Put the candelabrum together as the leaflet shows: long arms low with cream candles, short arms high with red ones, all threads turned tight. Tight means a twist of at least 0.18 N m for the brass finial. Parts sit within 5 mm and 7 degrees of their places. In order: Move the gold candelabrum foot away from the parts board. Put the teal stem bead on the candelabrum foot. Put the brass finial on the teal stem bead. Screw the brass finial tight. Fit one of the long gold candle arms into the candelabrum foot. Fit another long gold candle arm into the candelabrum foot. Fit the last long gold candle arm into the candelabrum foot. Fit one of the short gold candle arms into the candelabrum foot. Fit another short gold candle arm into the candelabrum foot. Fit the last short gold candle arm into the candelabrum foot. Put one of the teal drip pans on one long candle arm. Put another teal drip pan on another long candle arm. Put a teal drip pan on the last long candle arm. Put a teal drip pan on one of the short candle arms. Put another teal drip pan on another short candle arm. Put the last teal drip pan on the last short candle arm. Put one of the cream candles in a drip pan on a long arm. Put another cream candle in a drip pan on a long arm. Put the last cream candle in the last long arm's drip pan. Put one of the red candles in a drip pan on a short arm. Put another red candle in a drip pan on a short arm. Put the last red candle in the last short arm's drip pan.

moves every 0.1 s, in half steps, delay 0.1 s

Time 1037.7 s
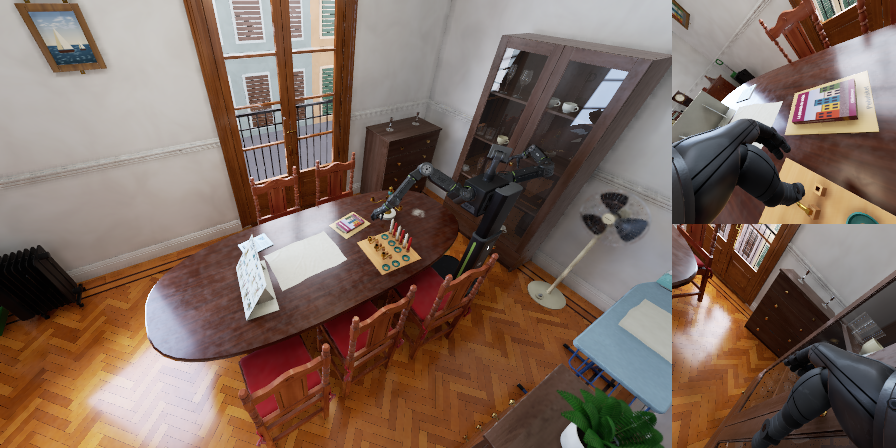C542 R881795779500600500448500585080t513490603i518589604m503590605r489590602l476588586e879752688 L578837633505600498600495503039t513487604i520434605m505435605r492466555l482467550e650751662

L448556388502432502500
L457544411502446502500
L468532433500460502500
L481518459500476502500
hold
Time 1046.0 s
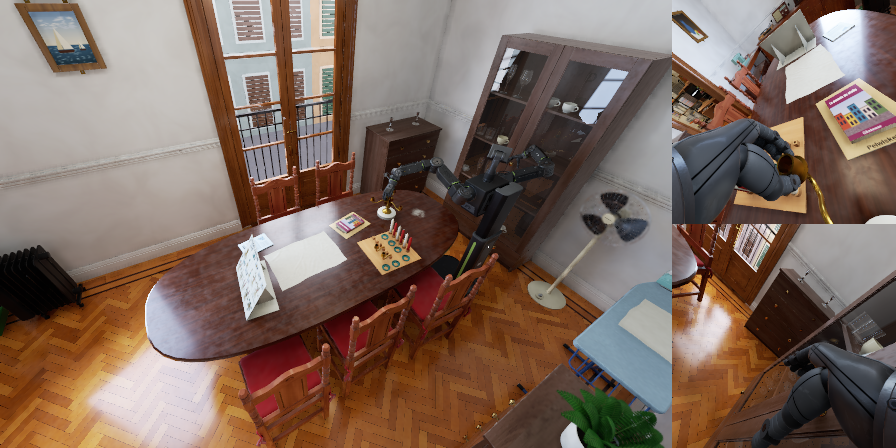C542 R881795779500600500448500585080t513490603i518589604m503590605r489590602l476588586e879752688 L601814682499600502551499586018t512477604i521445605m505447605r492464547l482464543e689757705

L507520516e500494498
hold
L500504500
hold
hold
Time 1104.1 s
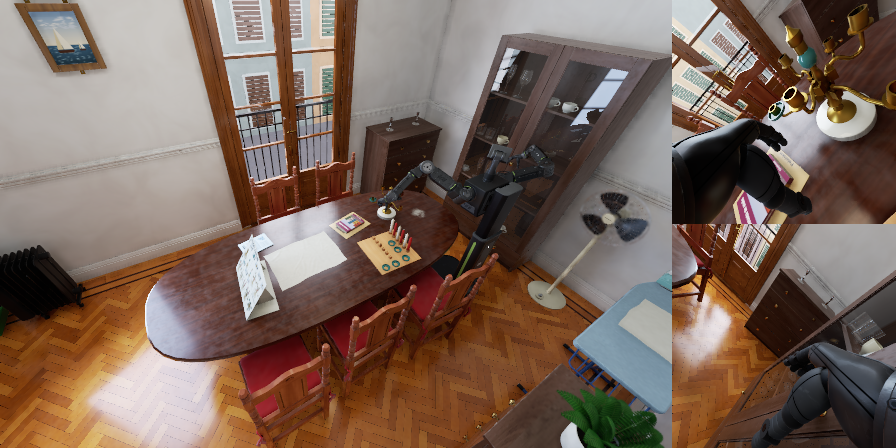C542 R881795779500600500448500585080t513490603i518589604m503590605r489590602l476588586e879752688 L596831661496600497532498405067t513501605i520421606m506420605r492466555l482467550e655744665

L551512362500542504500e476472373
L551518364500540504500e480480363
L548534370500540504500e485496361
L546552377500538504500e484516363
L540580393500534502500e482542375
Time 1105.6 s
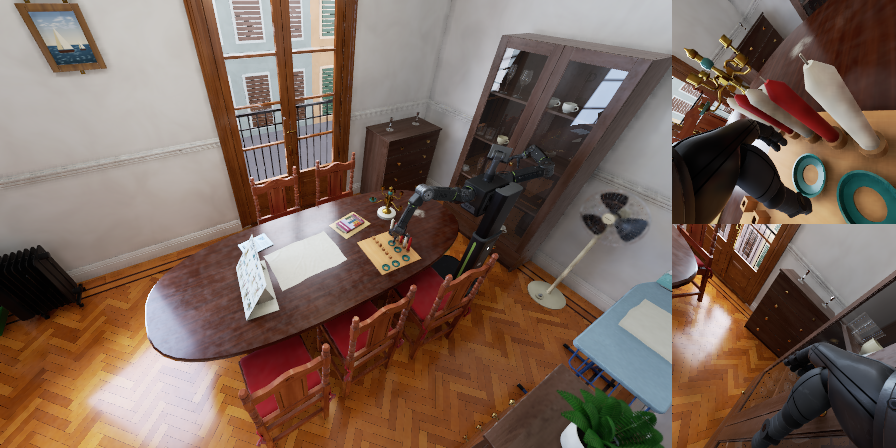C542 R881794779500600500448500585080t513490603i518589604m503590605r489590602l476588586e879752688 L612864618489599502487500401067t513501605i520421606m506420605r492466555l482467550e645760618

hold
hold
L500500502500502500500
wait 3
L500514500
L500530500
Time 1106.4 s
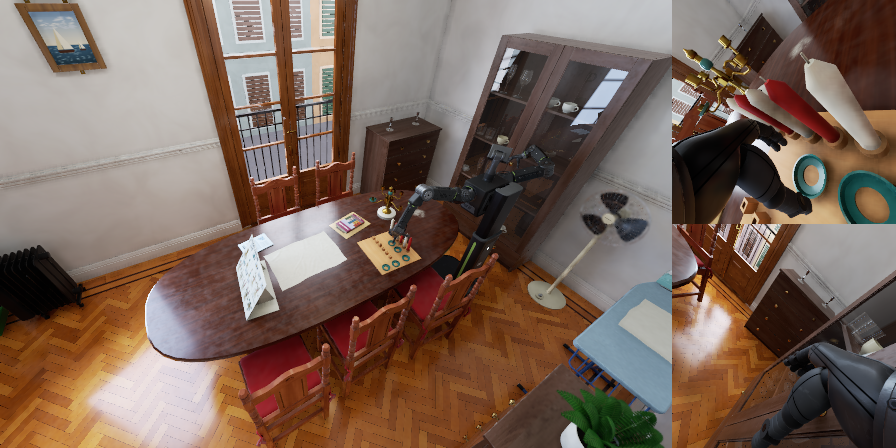C542 R881794779500600500448500585080t513490603i518589604m503590605r489590602l476588586e879752688 L611864619489599502486500401067t513501605i520421606m506420605r492466555l482467550e645761618

L498542500
L498546500500498500500
L500542500
L500536500e503530474
L500524500e505520476
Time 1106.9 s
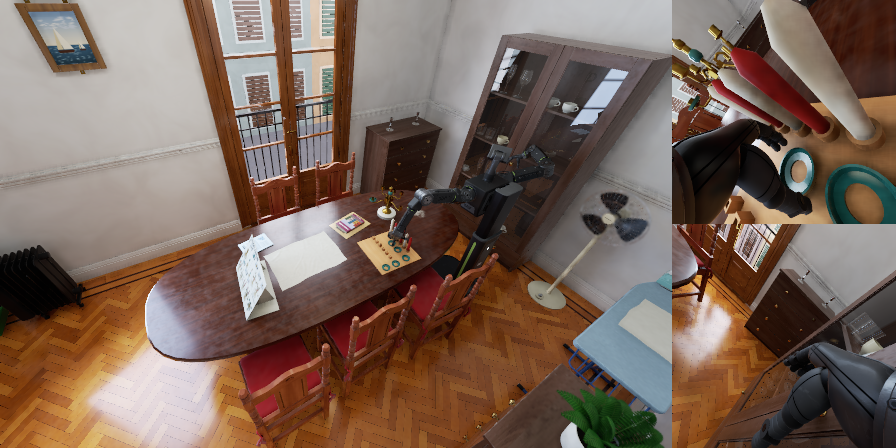C542 R881794779500600500448500585080t513490603i518589604m503590605r489590602l476588586e879752688 L611873619490599501487500401067t513501605i520421606m506420605r492466555l482467550e644768614

L500512500
hold
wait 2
Lt499498500i500501500m500503500
Lt499495500i500504500m500505500
hold
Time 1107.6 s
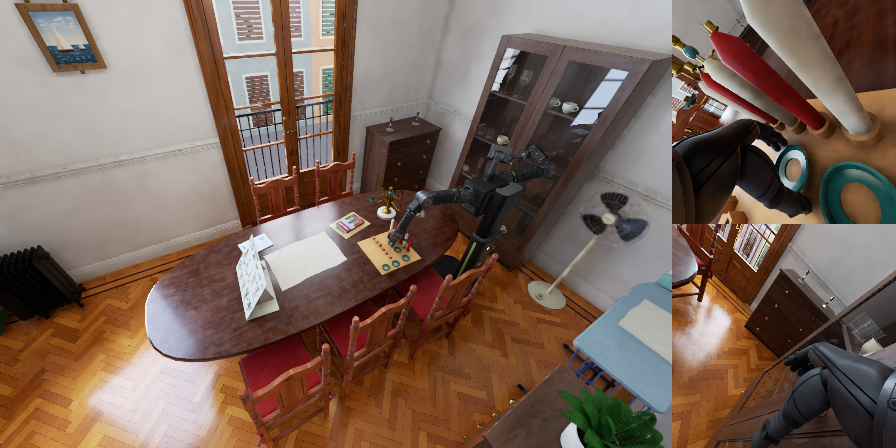C542 R881794779500600500448500585080t513490603i518589604m503590605r489590602l476588586e879752688 L611875619490599501487500401065t513500605i520421606m506422605r492466555l482467550e645769612

Lt500496500i500504500m500505500
Lt500496500i500503500m500505500
Lt500496500i500504500m500505500
Lt500496500m500505500
Lt500501500i500504500m499500500
Li500504500m500499500
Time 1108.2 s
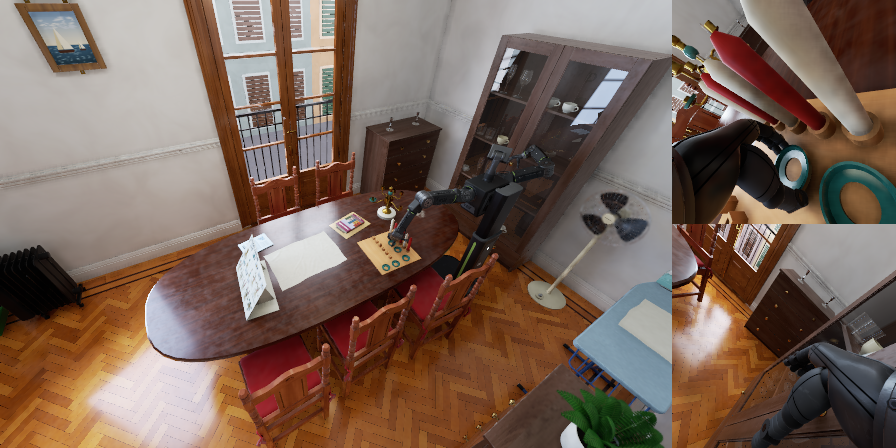C542 R881794779500600500448500585080t513490603i518589604m503590605r489590602l476588586e879752688 L611875619490599501487500401053t513494605i520428606m506429605r492466555l482467550e645769612

Lt500499500i500499500m500501500
Lt501492500i500501500m500504500
Lt501486500i500503500m500507499r500500498l500500498
Lt501483499i500507500m500508499
Lt500485499r500500497
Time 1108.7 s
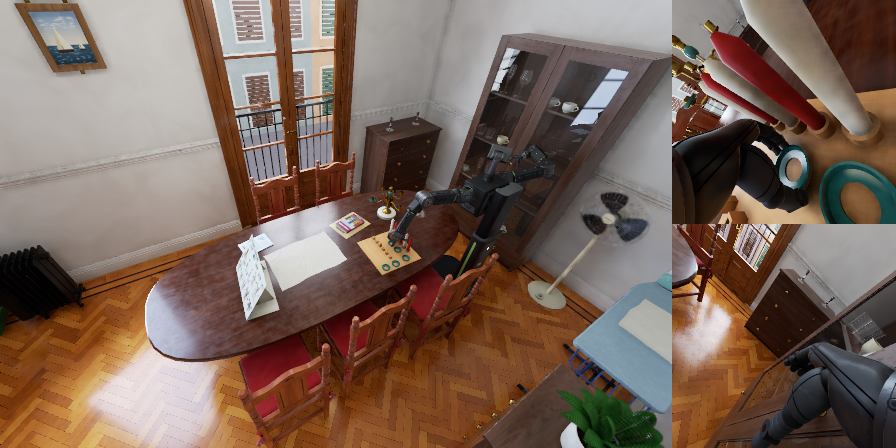C542 R881794779500600500448500585080t513490603i518589604m503590605r489590602l476588586e879752688 L611875619490599501487500401051t513493605i520429606m505429605r492466554l482467548e645769612

Li499508499m500509498l501500498
Lr500500498
Lr500500498l501500498
Lt501485499r500500498l500500498
hold
L500492500r500500498l500500498
L500478500
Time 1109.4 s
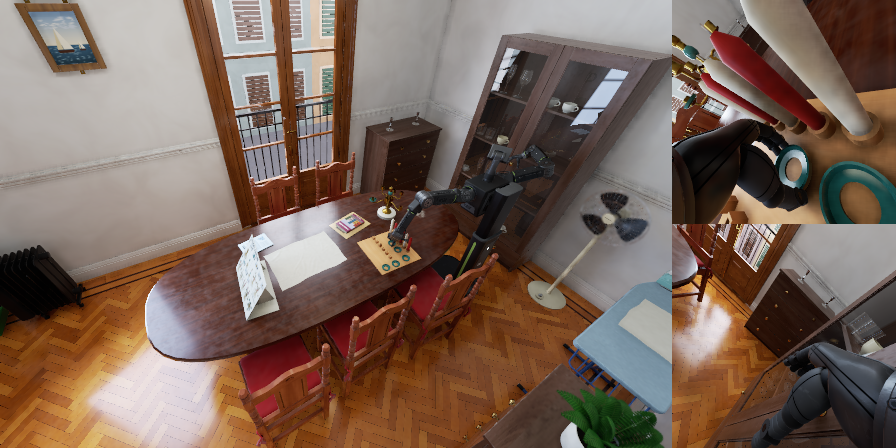C542 R881794779500600500448500585080t513490603i518589604m503590605r489590602l476588586e879752688 L611875619490599501487500401051t513493605i520430605m505430605r492467550l483467545e645769612

L500456500
L502436500r499499499l500499499
L502412500
L502390502
L502374506500502500500
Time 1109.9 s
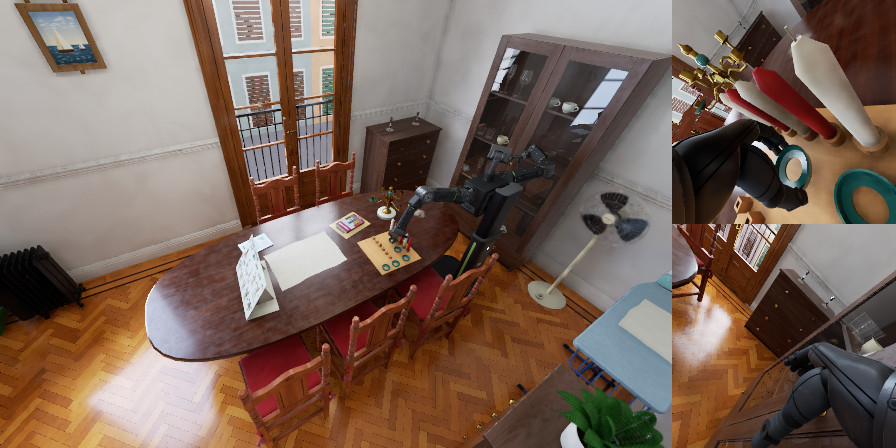C542 R881794779500600500448500585080t513490603i518589604m503590605r489590602l476588586e879752688 L611863619489599501487500401051t513493605i520430605m505430605r492466548l482466543e646757619

L505368516r500499499l500499500
L511370532500504498500e536404555
L518380555500506498500
L528396575502510500500
L535418595502512500500
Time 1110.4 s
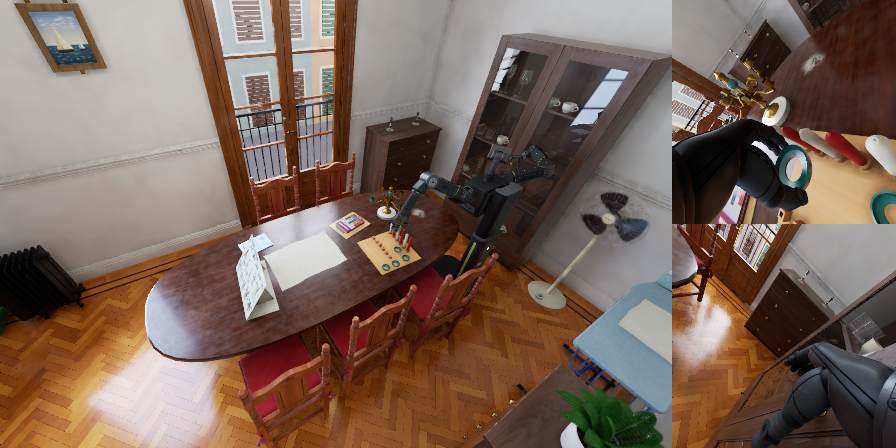C542 R881794779500600500448500586080t513490603i518589604m503590605r489590602l476588586e879752688 L613836625489599501484500401051t513493605i520430605m505430605r492465548l482465543e653737631

L538440611502514500500
L542462623502516500500
L544480628504518500500
L544490630504518500500e532470553
L544496630504516500500
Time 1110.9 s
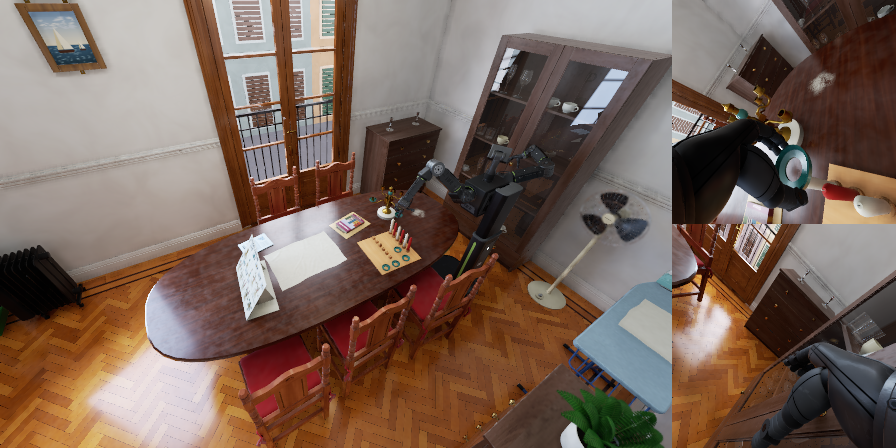C542 R881795779500600500448500585080t513490603i518589604m503590605r489590602l476588586e879752688 L621826649488599504474501403051t513493605i520430605m505430605r492465548l482465543e662726645

L546496630504516500500
L544502626504516500500
L542510617504516500500
L533524591502512500500
L520534557
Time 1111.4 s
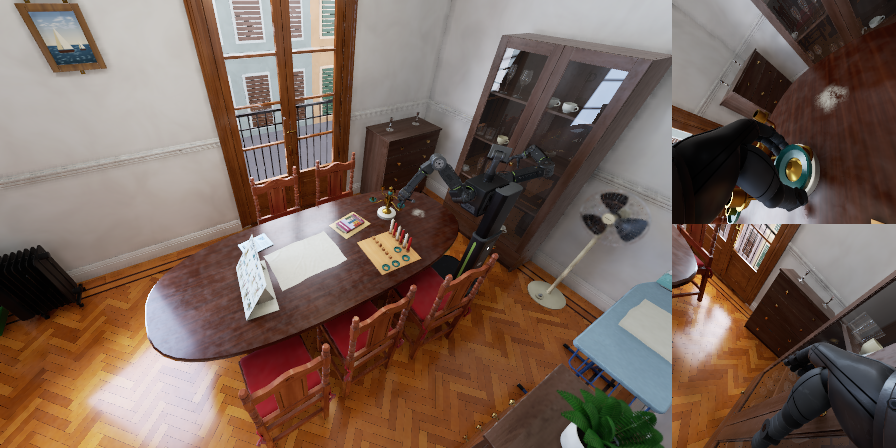C542 R881795779500600500448500585080t513490603i518589604m503590605r489590602l476588586e879752688 L630826676488599507464502407051t513493605i520430605m505430605r492465548l482465543e667724656

L509534526502504500500
hold
L502510500
hold
hold
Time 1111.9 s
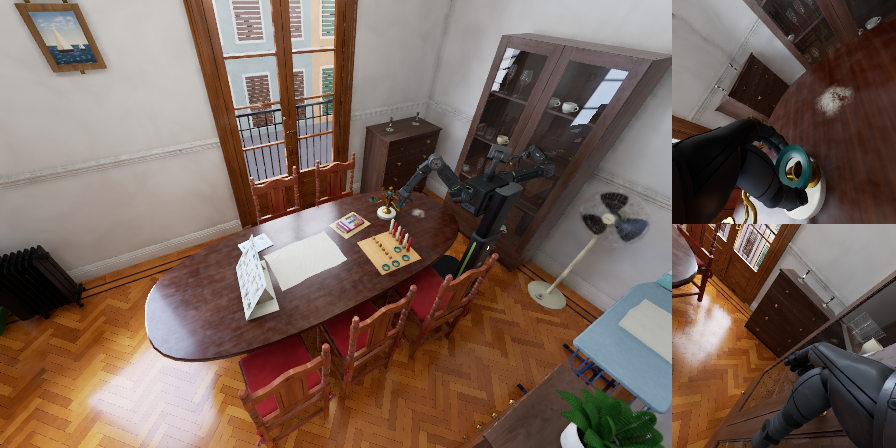C542 R881795779500600500448500585080t513490603i518589604m503590605r489590602l476588586e879752688 L632831681488599508461502408051t513493605i520430605m505430605r492465548l482465543e665726657

hold
hold
hold
L498500496
hold
hold
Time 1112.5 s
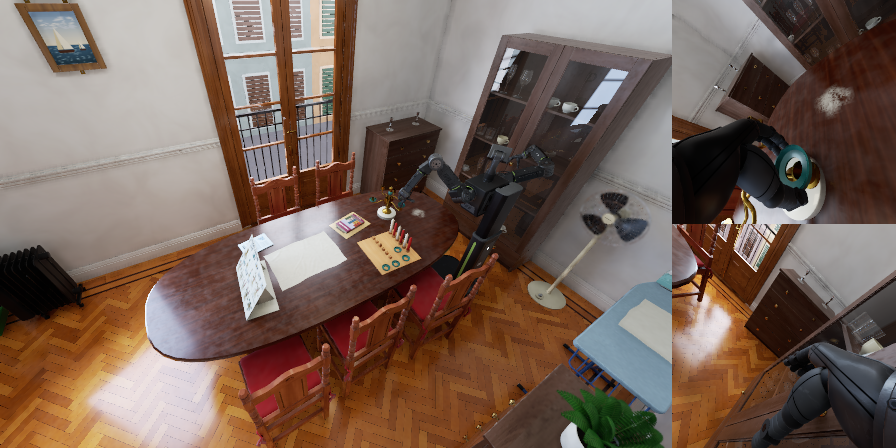C542 R881795779500600500448500585080t513490603i518589604m503590605r489590602l476588586e879752688 L632831681488599508461502408051t513493605i520430605m505430605r492465548l482465543e665726657

hold
L500506498
L500510500498500502500
L500510500t500484498m500507499r500499499l500499499
hold
L498504498
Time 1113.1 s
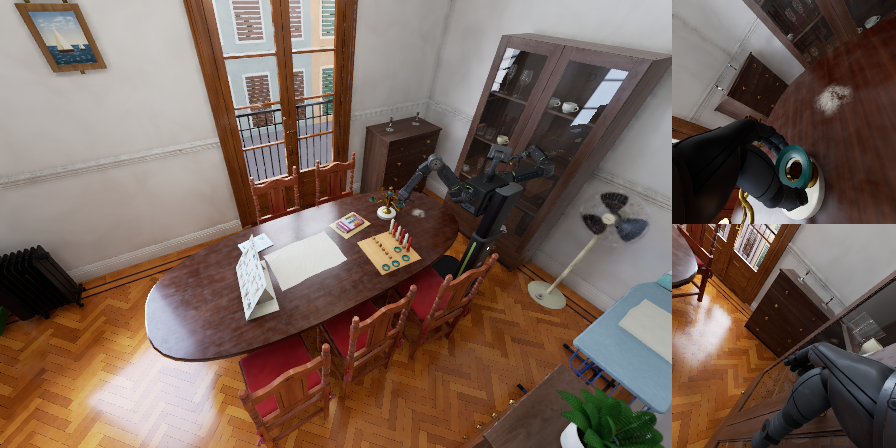C542 R881795779500600500448500585080t513490603i518589604m503590605r489590602l476588586e879752688 L632833681487599507461501408051t512493605i520430605m505430605r492464547l482465543e664727658

L498506498
L498510498
L500512498
hold
hold
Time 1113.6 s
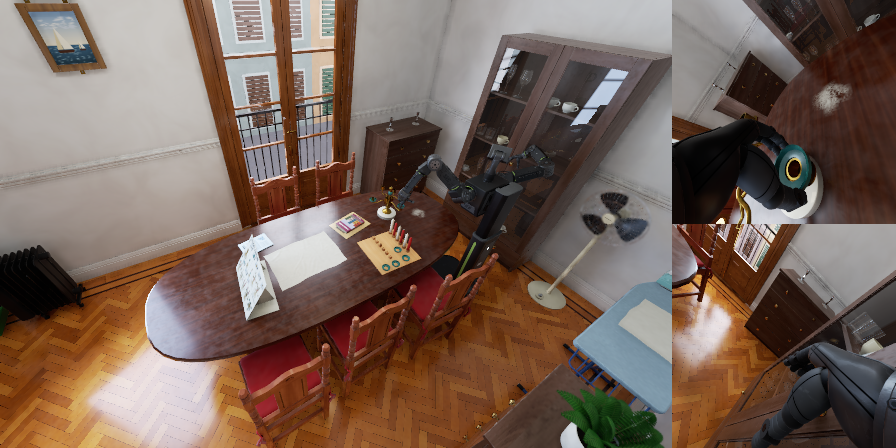C542 R881795779500600500448500585080t513490603i518589604m503590605r489590602l476588586e879752688 L632835681487599507461501408051t512493604i520430605m505430605r492464547l482464542e663728658

hold
hold
L500512498
L498524500e484514493
L498528500
L498522498
